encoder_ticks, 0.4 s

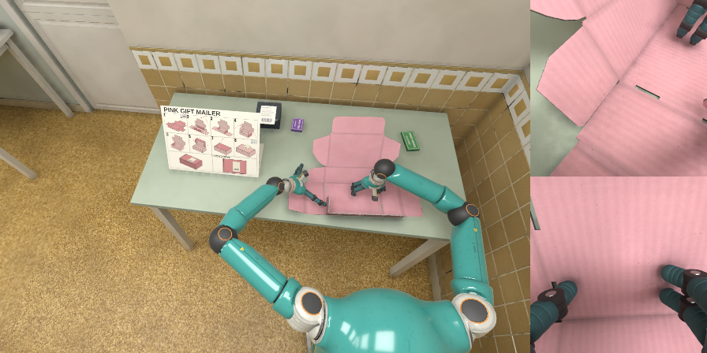R joints 114 43 -63 84 81 -95 -25, 595 -50 20, 12 2 -99, 1 100 2, 75, tips 0 -47 146, 12 46 147, -12 45 146. L joints 108 85 -85 100 134 -30 42, 621 170 30, 38 -70 -60, -88 -47 0, 126, tips 0 102 125, 12 -102 129, -12 -102 129. Torso joints 313. Base. Camera -15 318 1174, 51 5 -86, 4 -100 -3
3341,2542,1326,2999,2974,967,1758,75,0,-47,146,12,46,147,-12,45,146,3280,3009,1081,3180,3570,1710,2521,126,0,102,125,12,-102,129,-12,-102,129,313,0,0,2048

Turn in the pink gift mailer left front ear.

3326,2540,1318,3004,2971,976,1759,60,0,-43,146,12,43,147,-12,45,146,3154,2994,1218,3083,3704,1539,2271,126,0,102,125,12,-102,129,-12,-102,129,312,0,0,2048
